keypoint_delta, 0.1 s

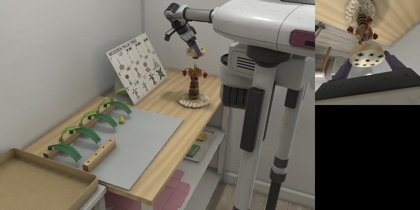R 181 494 1517, 51 85 14, -26 -1 97, 93. Base. Camera 774, 0 46 89, 100 1 0

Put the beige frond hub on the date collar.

R501524501497500510502500491
